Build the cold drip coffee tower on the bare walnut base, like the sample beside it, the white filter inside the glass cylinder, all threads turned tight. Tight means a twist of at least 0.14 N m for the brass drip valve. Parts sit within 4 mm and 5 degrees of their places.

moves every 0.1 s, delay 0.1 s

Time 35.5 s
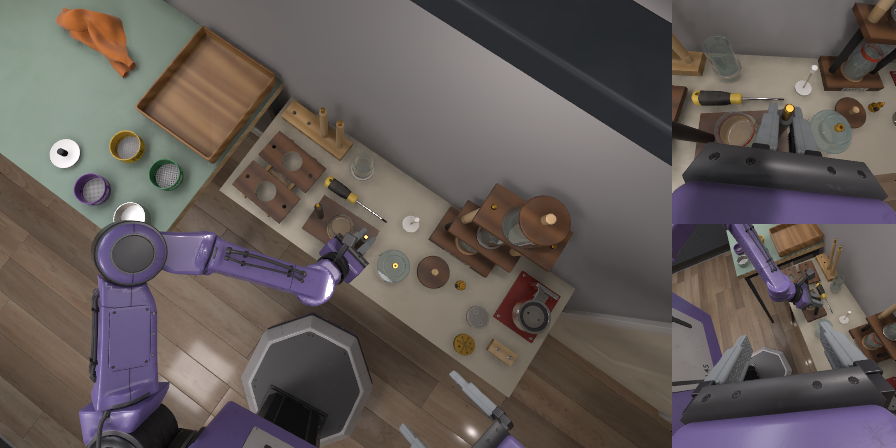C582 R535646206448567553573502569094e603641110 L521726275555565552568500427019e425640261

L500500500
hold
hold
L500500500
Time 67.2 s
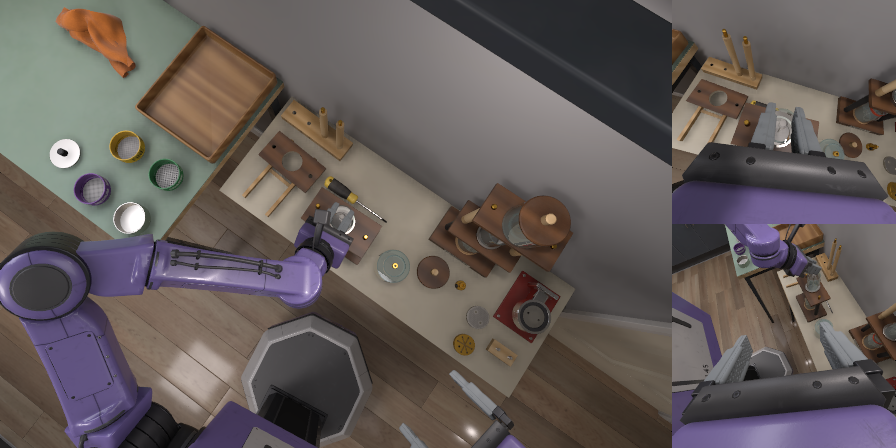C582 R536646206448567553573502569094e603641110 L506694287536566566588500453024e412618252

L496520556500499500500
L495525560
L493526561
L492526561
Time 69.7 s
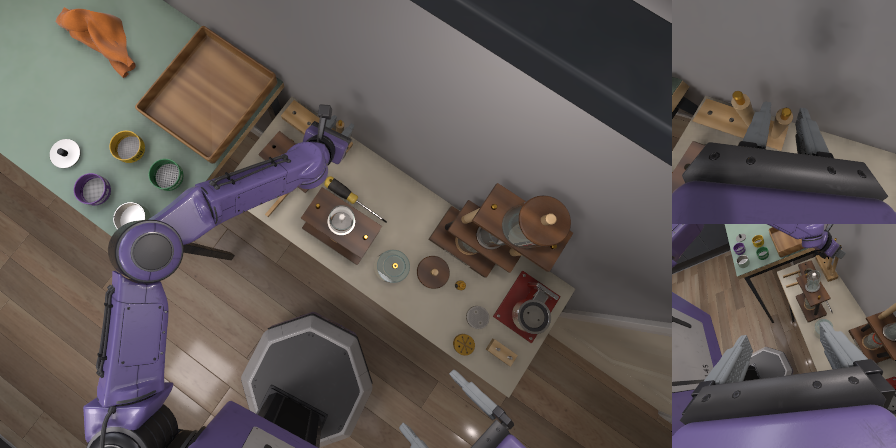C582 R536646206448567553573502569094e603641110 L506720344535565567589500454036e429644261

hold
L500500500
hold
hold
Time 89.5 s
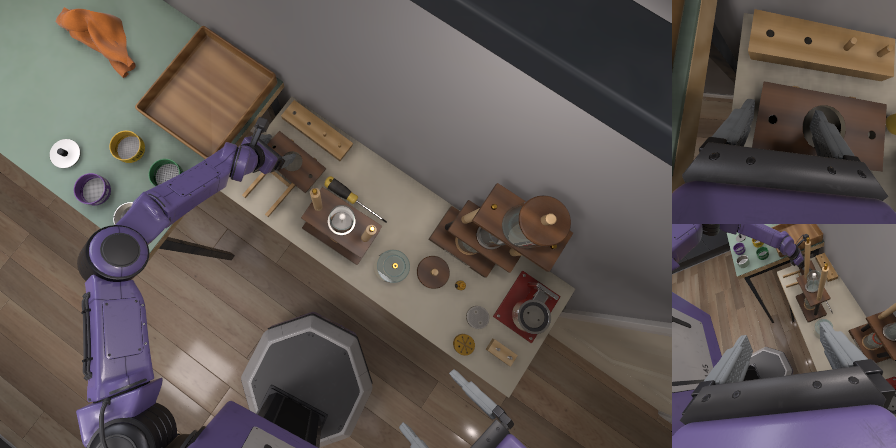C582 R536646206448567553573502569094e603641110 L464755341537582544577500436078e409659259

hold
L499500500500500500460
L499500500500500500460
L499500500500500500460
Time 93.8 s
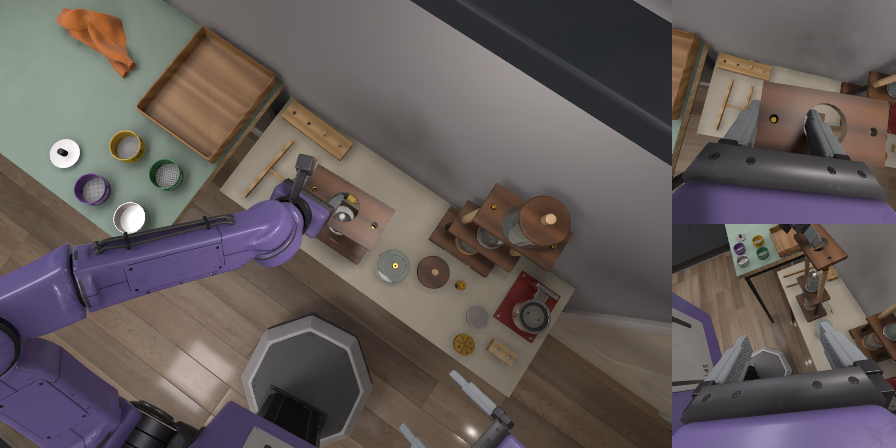C582 R536646206448567553573502569094e603641110 L496676292532582547583500445063e405601237

L499505498
L499505498
L500506499
L500506500
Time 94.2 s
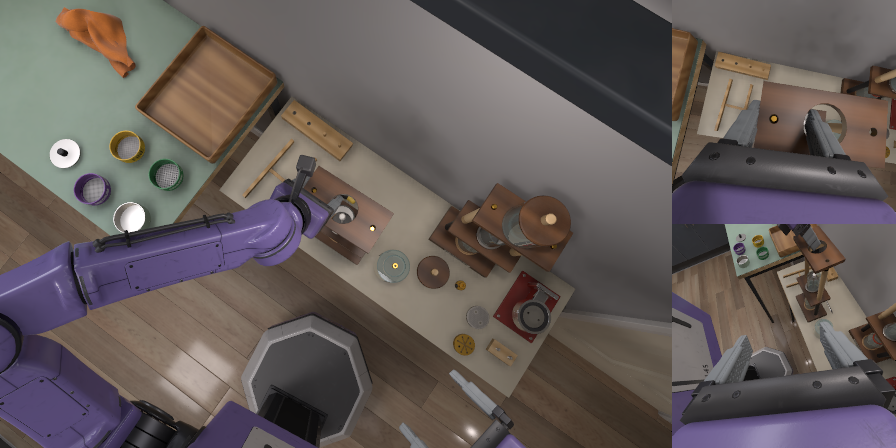C582 R536646206448567553573502569094e603641110 L495678292532583546582500443063e405602238

L500506500
L500506500
L500506500
L500505500
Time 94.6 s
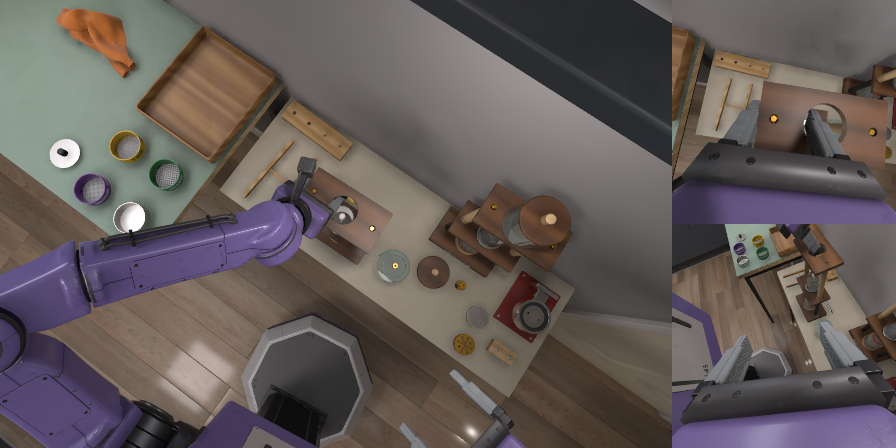C582 R536646206448567553573502569094e603641110 L496680292532583546582500443063e406602238

L500505500
L500505500
hold
hold
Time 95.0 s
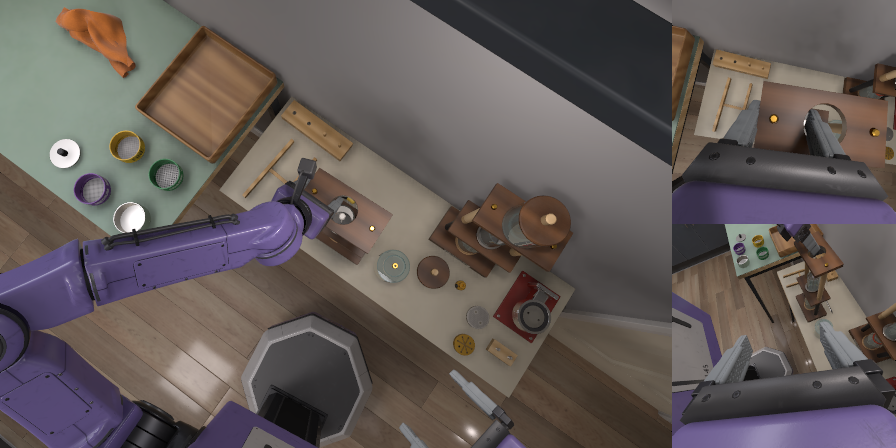C582 R536646206448567553573502569094e603641110 L496682292532583546582500443063e406602239

L500500500
hold
hold
hold
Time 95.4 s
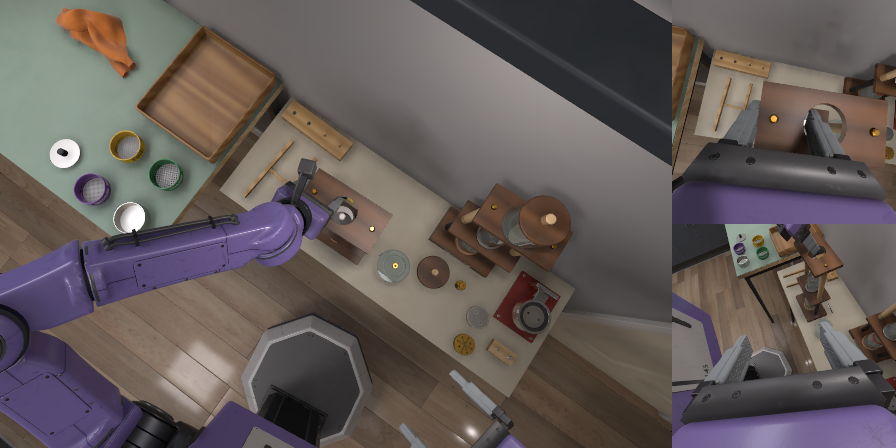C582 R536646206448567553573502569094e603641110 L496682292532583546582500443063e406602239

hold
hold
L500500500500500500515
hold
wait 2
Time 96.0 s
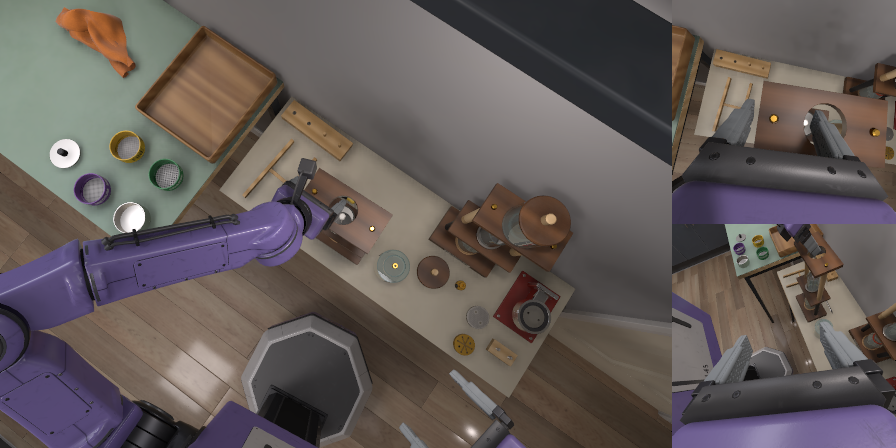C582 R536646206448567553573502569094e603641110 L496682292532583546582500443078e406602239

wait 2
R507509507500503500460 L496489495
R515519515499507500460 L493479489
R525533524499511500460 L490469484
R531541529499514499466 L488466481
R535549532499517499500 L486461479e471503486
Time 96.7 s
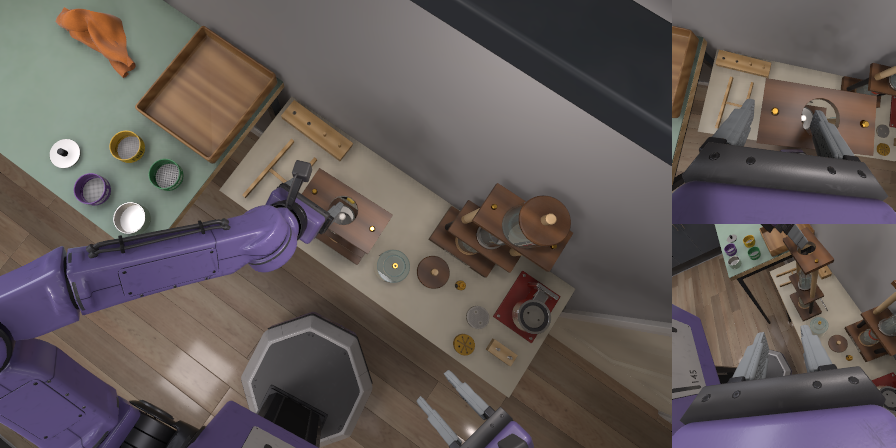C582 R541653212453568557578503562031e603643110 L493674288532583546582500443078e400600234

R536553532499519499500 L485459478499500500500e467513492
R534556529499521499500 L486464480e470517497
R532558526499522499500 L488472484e478515499
R530559522499522498500 L493483491e488509500
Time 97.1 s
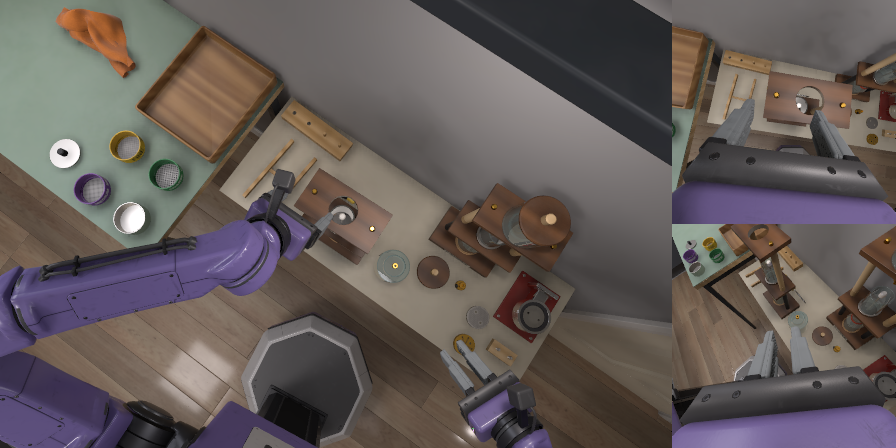C582 R554672222467569565590503543022e604646110 L488661281533583546582500443078e390605232

R529560518498523498500 L497492496
R526559513498524499500
R524558510499524499500
R522557508499524499500
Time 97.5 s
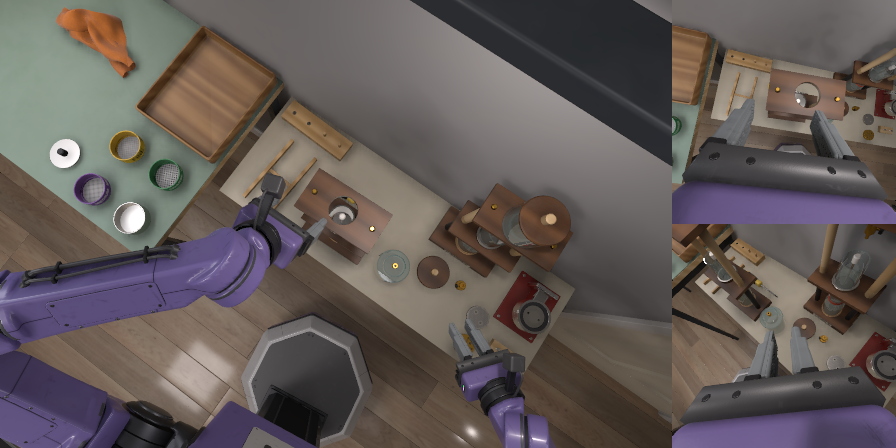C582 R564693229486571569599503516022e605647115 L487658279532583546582500443078e388606232

R522557509499524499500
R524559512499524499500
R526561515499523499500
R527561518498523499500
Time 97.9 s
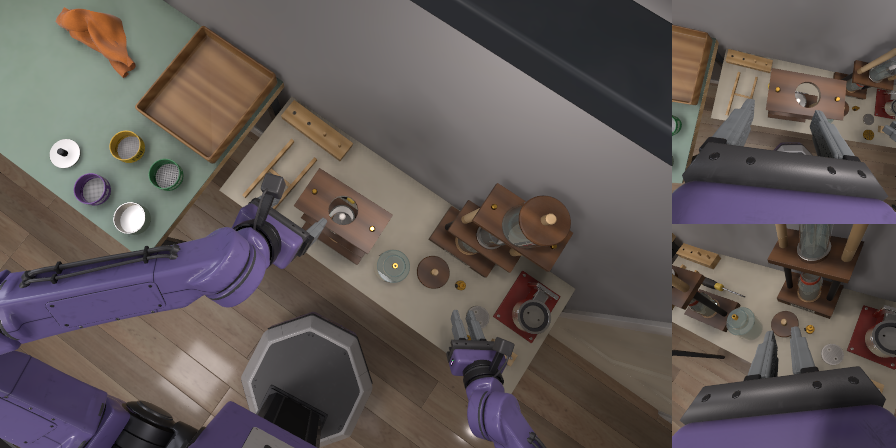C582 R572713232507572569599502488022e607646127 L487658279532583546582500443078e388606232

R526559518499521499500e500515551
R522550516499518499500e498518544
R516538512500514499500
R510522507500509499500
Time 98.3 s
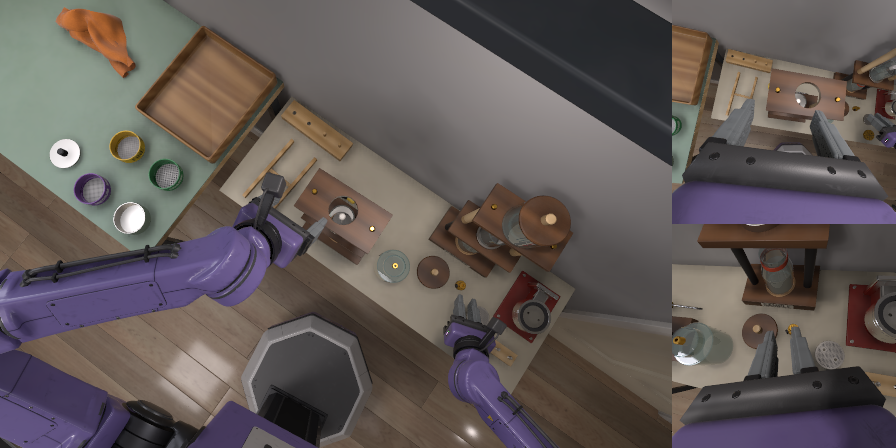C582 R581733238524573564593500465022e607652143 L487658279532583546582500443078e388606232

hold
hold
hold
R502507506
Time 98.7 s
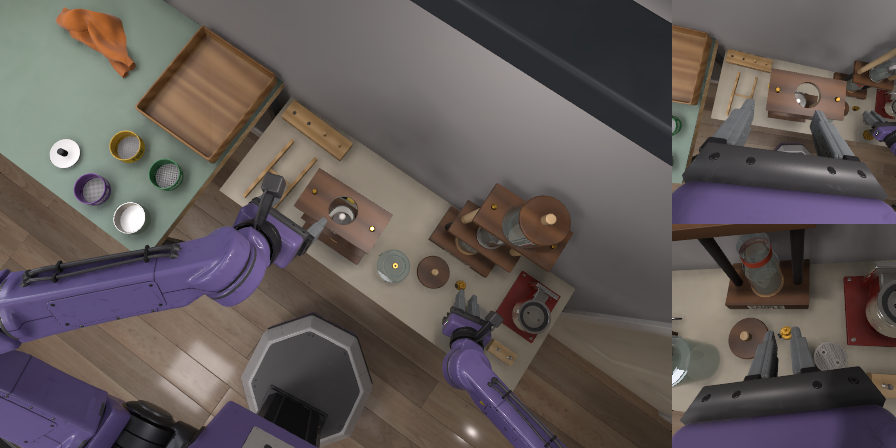C582 R582737239528573563591500459022e607653145 L487658279532583546582500443078e388606232

R505513512
R507519517
R508520518
R507519516
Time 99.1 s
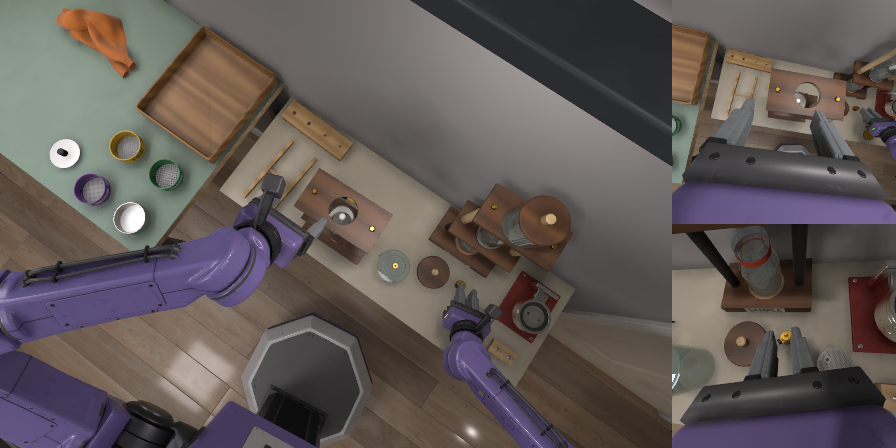C582 R585743244528573562591500459022e605655151 L487658279532583545582500443078e388606232

R506516514
R503510508
hold
R500501500
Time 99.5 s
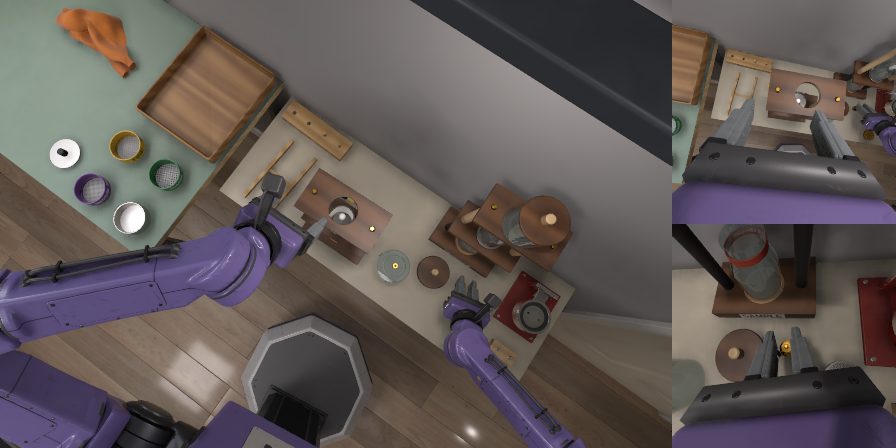C582 R586747248528573562591500459022e604657154 L487658279532583546582500443078e388606232

hold
hold
R500500500499500501478
hold
R500500500500500500500
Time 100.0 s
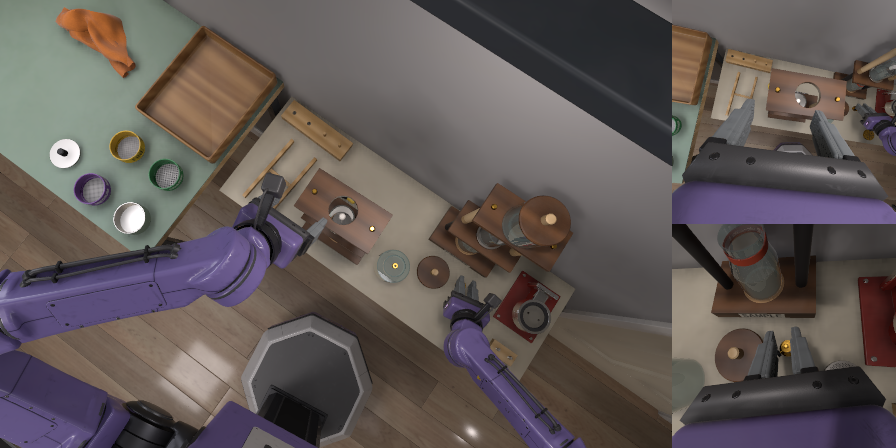C582 R586747248527574562591500459022e604657154 L487658279532583545582500443078e388606232

R500500500
hold
hold
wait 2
R498491500500499500500
